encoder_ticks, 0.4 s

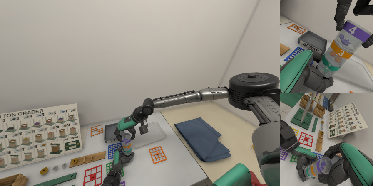R joints 107 55 -121 117 96 -33 -10, 414 -96 178, 0 -1 -100, 41 91 -1, 40, tips 15 16 124, 24 71 126, 7 72 125, -10 42 56, -22 42 51. L joints 16 22 -66 96 -46 -32 151, 416 -115 45, 30 -86 -40, -94 -33 0, 25, tips 16 -25 123, 24 -62 124, 7 -67 124, -11 -44 56, -22 -42 51. Torso joints 333. Base. Camera 104 -36 617, 80 -35 -48, -39 -92 2
3271,2679,669,3384,3135,1670,1932,40,15,16,124,24,71,126,7,72,125,-10,42,56,-22,42,51,2233,2296,1297,3135,1522,1680,3762,25,16,-25,123,24,-62,124,7,-67,124,-11,-44,56,-22,-42,51,333,0,0,2048

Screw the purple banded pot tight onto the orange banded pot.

3249,2680,691,3497,2658,1533,2680,25,17,40,120,22,59,123,6,62,122,-10,43,55,-21,41,51,2231,2296,1299,3135,1519,1682,3768,10,15,-54,113,22,-54,121,5,-49,116,-10,-43,56,-21,-41,52,332,0,0,2048
